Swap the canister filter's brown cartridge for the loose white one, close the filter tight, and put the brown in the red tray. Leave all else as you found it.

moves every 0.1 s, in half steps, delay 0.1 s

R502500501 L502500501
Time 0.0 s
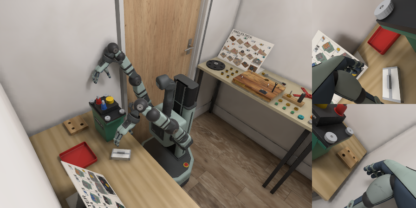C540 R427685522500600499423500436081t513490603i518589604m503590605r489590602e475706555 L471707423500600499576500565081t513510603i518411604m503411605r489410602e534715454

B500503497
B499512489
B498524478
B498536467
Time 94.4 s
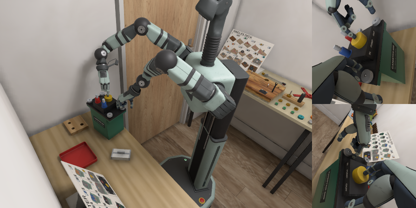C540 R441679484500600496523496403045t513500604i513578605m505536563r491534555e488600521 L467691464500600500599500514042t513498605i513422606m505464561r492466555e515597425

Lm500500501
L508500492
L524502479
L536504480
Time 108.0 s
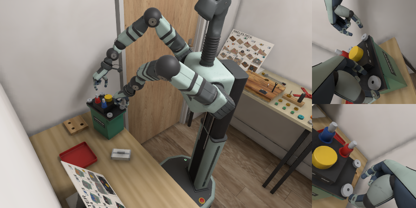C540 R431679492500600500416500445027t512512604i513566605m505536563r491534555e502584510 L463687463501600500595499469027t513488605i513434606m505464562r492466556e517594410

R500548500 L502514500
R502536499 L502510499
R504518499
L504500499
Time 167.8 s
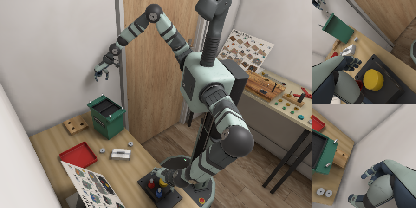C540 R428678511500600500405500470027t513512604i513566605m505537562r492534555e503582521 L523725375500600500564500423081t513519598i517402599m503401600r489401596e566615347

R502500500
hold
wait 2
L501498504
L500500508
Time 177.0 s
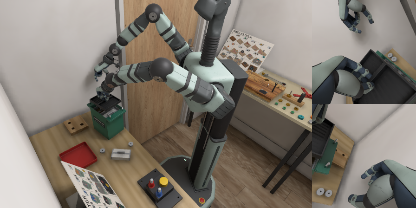C540 R428678512500600500405500469027t513512604i513566605m505537562r492534555e503582520 L441682468500600500576500435004t513470604i520453605m505454605r491465549e512601417

R503496495 L516482438500496500500
R505496489500496500500 L519478416500494500500r500499499
R510498476500490500500 L522474404502494500500
R514500462500486500500 L524472403500494500500
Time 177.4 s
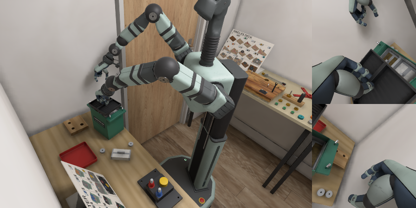C540 R428678510500600500405500467027t513512604i513566605m505537562r492534555e503582520 L443678453500600500579500439004t512470604i520454605m505454605r491464548e516595408

R518502447500480500500 L523472403500494500500
R521504435500474500500 L523474403500494500500
R520504429500470500500 L523474401500494500500e537490437
R521504425500468500500 L521474400500494498500
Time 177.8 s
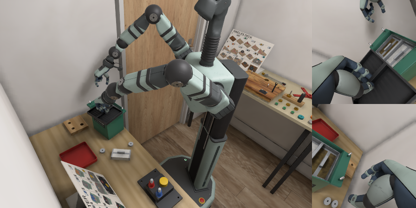C540 R432679498500600500412500452027t513512604i513566605m505537562r492534555e503582517 L448672432499600500582501442004t512470604i520454605m505454605r491464547e525589395

R521504425500470500500 L521474400500494498500
R521504425500470500500 L523474403498492500500
R521504433500472500500 L523476409498492500500
R519502443500476500500 L519478418500494500500
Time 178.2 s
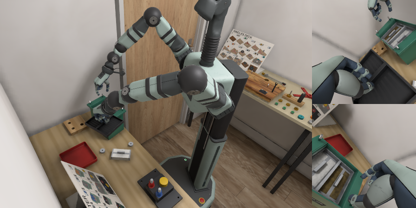C540 R435680481500600501426501433027t513512604i513566605m505537562r492534555e502583511 L453667410500600500585500447004t512470604i520454605m505454605r491464547e534587382

R513502458498482500500 L514482437
R509502471498488501500 L510486459498498500500
R505500489 L506492483498498500500
R502498500500498500500 L502496499
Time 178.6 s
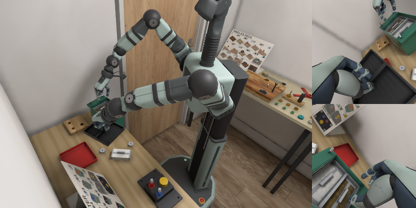C540 R438681472500600500435500424027t513512604i513566605m505537562r492534555e501585508 L455664397500600500586500449004t512470604i520454605m505454605r491464547e541587377

hold
hold
hold
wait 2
R503498503 L503498503m500504498
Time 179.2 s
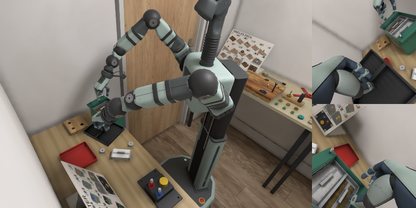C540 R438680472500600500435500424027t513512604i513566605m505537562r492534555e501585508 L455664397500600500586500449004t512470604i520454605m505454605r491464547e541587376

hold
hold
hold
R497514505t500497500i500504500 L501498502
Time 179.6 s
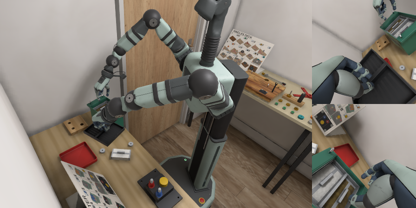C540 R438680473500600500435500424027t513512604i513566605m505537562r492534555e501585508 L455664397500600500586500449004t512470604i520454605m505453605r491464547e541586376

R489532510500498500500t500495500i500506500
R484554513
R486568513500498500500
R494566509
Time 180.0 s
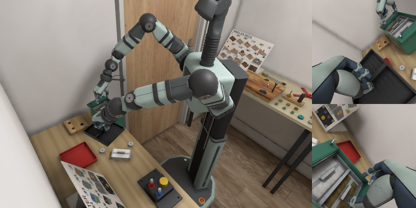C540 R435690474500600501436501423034t512507604i513572605m505537562r492534555e496590508 L455664397500600500586500449004t512470604i520454605m505453605r491464547e541587377

R501556504
R504540501
R504528501
R504514501
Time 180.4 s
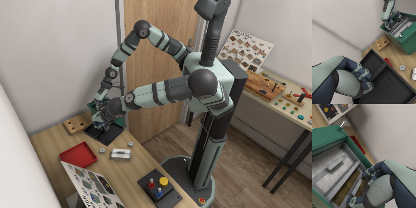C540 R434701475500600501436501423035t512507604i513572605m505537562r492534555e490598508 L455664397500600500586500449004t512470604i520454605m505453605r491464547e541586377

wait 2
Rt500503500i500498500
Rt500506500i500495500
Rt500506500i500491500
Rt500505500i500495500
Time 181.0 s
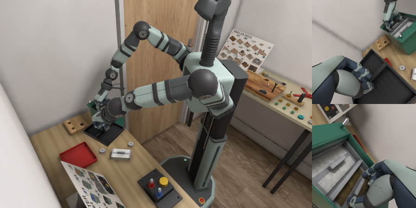C540 R434702475500600501436501423032t513509604i513570605m505537562r492534555e489599507 L455664397500600500586500449004t512470604i520454605m505453605r491464547e541586377

Rt500504500i500495500
Rt500504500i500496500
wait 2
Rt501507499i501492498m500500498r500500498
Rt501508499m500500497
R502496500t501509499i501491499r500500497
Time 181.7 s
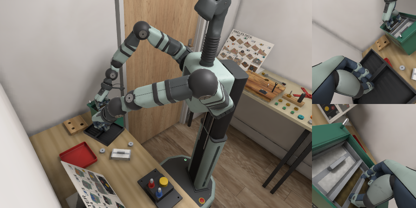C540 R434702475500600501436501423024t513514604i513563605m505537562r492534555e489599507 L455664397500600500586500449004t512470604i520454605m505453605r491464547e541586377

R502486500t500509499m500500497
R501474502m500500497r500500498
R501466502r500500498
R502460500
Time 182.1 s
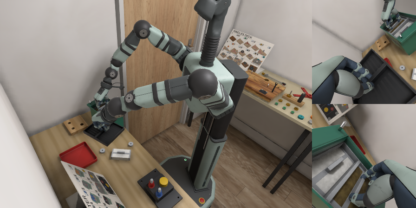C540 R434699475500600501436501423023t513514604i513563606m505537558r492534552e490597508 L455664397500600500586500449004t512470604i520454605m505453605r491464547e541586377

R504456501m500500497r500500498
R501452502
R501444502r500501498
R501438502m500501498r500501498
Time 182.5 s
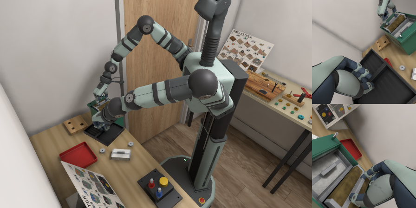C540 R434690475500600501436500423023t512514604i513563606m505537555r492534550e494592509 L455664397500600500586500449004t512470604i520454605m505453605r491464547e541586377

R502448500
R504462499
R513476489500498500500t501509499r500501499
R527482474500494500500
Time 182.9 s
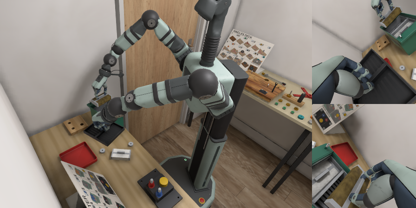C540 R434679475500600501436500423023t512514604i513563606m505538553r492535548e500586510 L455664397500600500586500449004t512470604i520454605m505453605r491464547e541586377

R544480455500492500500
R559476439500490500500
R568482428500488500500
R571492423498488500500
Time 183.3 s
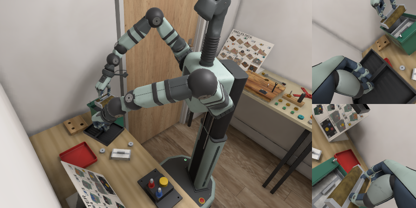C540 R443675465500600501441500420023t513515604i513563606m505538553r491536547e506581505 L455664397500600500586500449004t512470604i520454605m505453605r491464547e541586377

R571498423498488500500
R571504425500486500500e524496463
R567520430500486500500e502506482
R564540436498486500500e483518485
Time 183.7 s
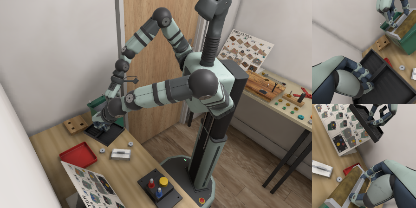C540 R458674448500600500449500414023t513515604i513563606m505538553r491536547e513579496 L455664397500600500586500449004t512470604i520454605m505453605r491464547e541586377

R555560444498486500500e469534478
R548574450500488500500e457546473
R545580452500488500500e448556479
R547580452498486500500e445564480
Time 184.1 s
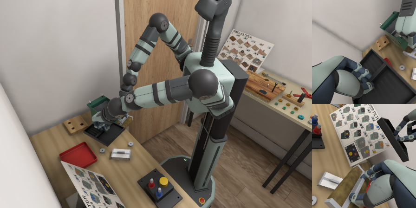C540 R471689433500600501459501409023t513515604i513563606m505538553r491536547e505588491 L455664397500600500586500449004t512470604i520454605m505453605r491464547e541587377

R547578454498488500500e450570477
R549578455500488502500e453578476
R549578455500486502500e451588481
R547578452498488500500e454598484 L503498503
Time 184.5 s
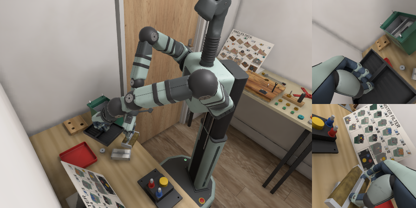C540 R480705423500600500467500406023t513515604i513563606m505538553r491536547e497600487 L455664397500600500586500449004t512470604i520454605m505453605r491464547e541586377

R545576452498488500500e463606482
R544574455498488500500e473606485
R535564468500490500500e485590486
R524554479500494502500e494570490
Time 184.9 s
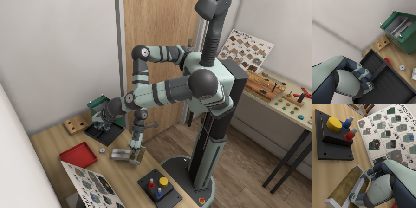C540 R489723412500600500476500403023t513515604i513563606m505538553r491536547e489622483 L455664397500600500586500449004t512470604i520454605m505453605r491464547e541586377

R513540491e494556499
R504526499e495536505
R499512504e498518501
Re500506500
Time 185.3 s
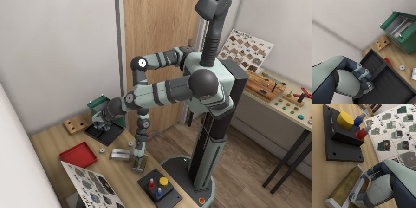C540 R492733409500600500479500402023t513515604i513563606m505538553r491536547e487635482 L455663397500600500586500449004t512470604i520454605m505453605r491464547e541586377

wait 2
Rt500506499i500493499
Rt500502500i500498500
Rt500499500i500501500
hold
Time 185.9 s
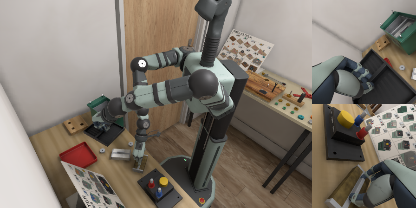C540 R492733409500600500479500402025t513514605i513564606m505538553r491536547e487635482 L455664397500600500586500449004t512470604i520454605m505453605r491464547e541587377

R501500502t500499500i500501500 Lm500504499
Rt500499500i500501500
Rt500497500i500503500
Rt500494500i500507500m500499503r500499502
Rt500493500i500507500m500500505r500499504
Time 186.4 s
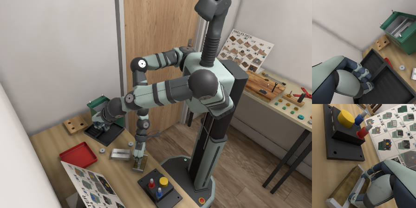C540 R492733409500600500479500402028t513512605i513566606m505538553r491536547e487635482 L455664397500600500586500449004t512470604i520454605m505453606r491464547e541587377

Rt500496500m500500505r500499504
Rt500498500m500500505r500499505
Rm500499504r500499504
R501496502m500499504r500499504
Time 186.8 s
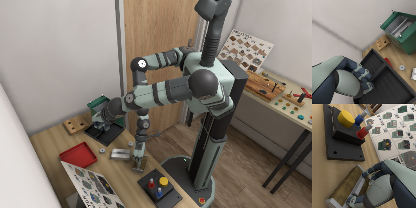C540 R492733409500600500479500402036t513507605i512572606m505537559r492534552e487635482 L455664397500600500586500449004t512470604i520454605m505453606r491464547e541587377

R501480502r500500502
R499464504500502500500
R492458508500512500500
R483460510500522500500
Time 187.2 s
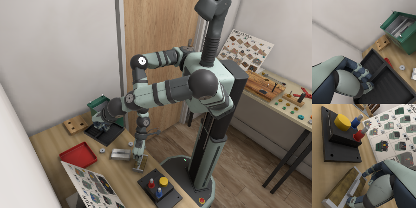C540 R491728409500600500477500403035t513506605i512572606m505536562r492534555e487632483 L455664397500600500586500449004t512470604i520454605m505453606r491464547e541587377

R476466513500530500500
R474474514500536500500
R471478515500536500500
R471478515500536500500
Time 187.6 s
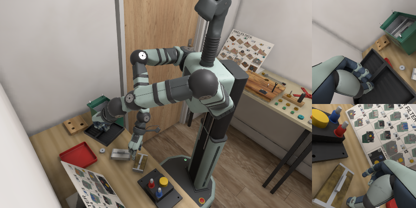C540 R486722412500600500454500411035t513506605i512572606m505536562r492534555e487626484 L455664397500600500586500449004t512470604i520454605m505453606r491464547e541587377

R471480515500536500500e500496502
R472480514500536500500
R471480515502536500500
R471478515502536500500
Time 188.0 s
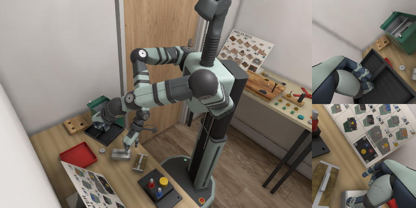C540 R479717415500600500432500427035t513506605i512572606m505536562r492534555e487624485 L455664397500600500586500449004t512470604i520454605m505453606r491464547e541586377

R472480514500536500500
R472482514500536500500 Lm500505497
R471486517500536500500
R469490517500536500500
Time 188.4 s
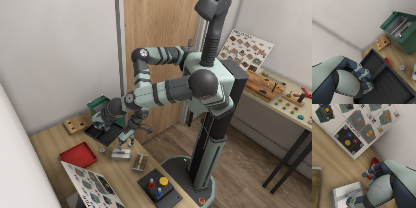C540 R472713418500600500414500448035t513506605i512572606m505536562r492534555e488623483 L455664397500600500586500449004t512470604i520454605m505453606r491464547e541587377

R474500514502536500500
R479510511501536502500
R485520509500536502500
R492526506500536500500
